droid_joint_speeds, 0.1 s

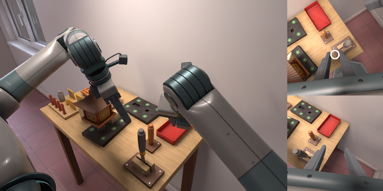R joints 81 57 -38 136 -90 102 51, 506 -259 279, 53 24 -82, 39 -92 -2, 58. L joints 108 11 -73 123 -84 96 88, 431 -62 263, 30 -15 -94, -44 -90 0, 26. Torso joints 597. Camera 102 -457 660, 63 57 -53, 66 -75 -4

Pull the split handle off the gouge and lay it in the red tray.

[0.79, -0.45, -0.96, 0.03, 0.33, -0.06, 0.90, 0.55, -0.02, 0.54, 0.11, 0.45, 0.19, -0.01, -0.11, 1.00, 0.006]
